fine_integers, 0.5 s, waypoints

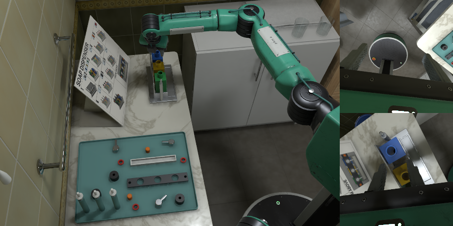R 222 -895 176, -25 -24 -94, -67 74 -1, 40. L 578 -17 360, 0 0 -100, 0 -100 0, 110. Base. Camera 793 47 1175, -34 -50 -79, -83 56 0
22202,-89458,17578,10038,-26285,1973,4040,57797,-1706,36043,-31392,-20,25,11000,0,0,0

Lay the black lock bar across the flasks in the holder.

30634,-76620,17979,16880,-23910,2290,4793,57831,-1723,36031,-31405,-20,10,11000,1,2,-1
